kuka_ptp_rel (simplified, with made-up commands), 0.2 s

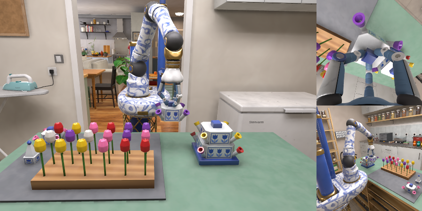R joints -40 23 -22 102 10 57 -76, 473 173 222, 0 0 -100, 0 100 0, 27, tips 0 -19 144, 20 10 145, -20 10 145. Torso joints 585. Base. Camera 1293 88 452, -96 3 -28, 3 100 1

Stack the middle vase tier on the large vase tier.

PTP_REL {A1 -1.46, A2 2.66, A3 1.20, A4 -8.35, A5 -0.11, A6 5.59, A7 3.84}
GRIP(11.6)
